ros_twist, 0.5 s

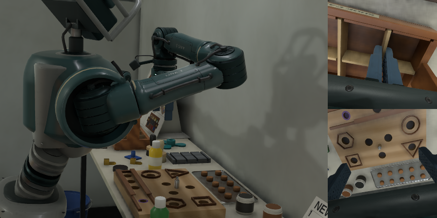R 284 50 258, 0 0 -100, 0 100 0, 110. L 308 710 43, -1 0 -100, 5 100 0, 4. Base. Camera -148 -1344 574, 29 93 -21, 96 -29 5

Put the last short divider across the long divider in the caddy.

right_twist: {linear: {x: 0.000, y: 0.000, z: 0.000}, angular: {x: 0.00, y: 0.00, z: 0.00}}
right_gripper: {position: 0.110}
left_twist: {linear: {x: 0.000, y: 0.000, z: -0.007}, angular: {x: 0.00, y: -0.02, z: 0.00}}
left_gripper: {position: 0.000}
cmd_vel: {linear: {x: 0.000, y: 0.000}, angular: {z: 0.000}}
